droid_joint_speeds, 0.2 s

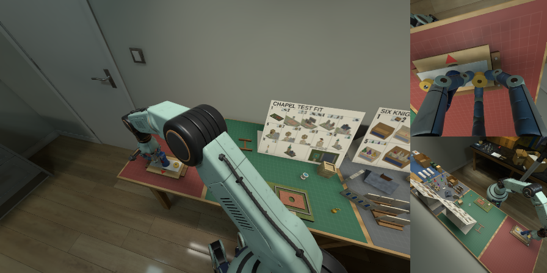R joints -32 44 68 -6 61 17, 509 326 63, -1 -1 -100, 96 29 -1, 23, tips 0 -18 147, 18 11 146, -17 11 147. Torso joints 230. Base. Camera 51 188 656, 66 -19 -73, -28 -96 0

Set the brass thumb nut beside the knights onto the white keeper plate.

[0.00, 0.03, 0.02, 0.00, -0.06, 0.13, 0.94, 0.000, 0.000, 0.000, 0.000, 0.000, 0.000, 0.000, 0.000, 0.000, 0.000, 0.000, 0.000, 0.00]
